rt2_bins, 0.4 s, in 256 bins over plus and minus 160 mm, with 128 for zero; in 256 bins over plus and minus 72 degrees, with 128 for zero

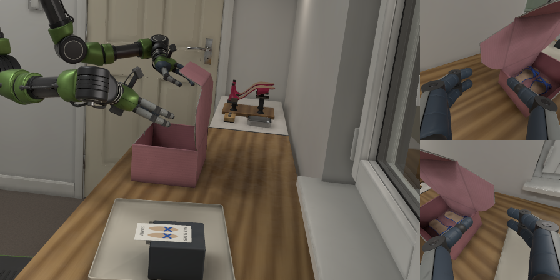R 585 -299 244, 81 40 -43, 44 -90 0, 60, tips 0 -39 146, 12 38 146, -12 38 146. L 636 252 246, 71 -55 -43, -64 -77 -7, 60, tips 0 39 146, 12 -39 147, -12 -38 147. Base. Camera 657 -1600 555, 5 96 -27, 100 -2 9

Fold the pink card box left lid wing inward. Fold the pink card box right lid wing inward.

0 170 115 123 128 128 133 134 128 128 128 128 128 128 128 128 128 185 133 121 127 129 121 134 128 128 128 128 128 128 128 128 128 128 128 128
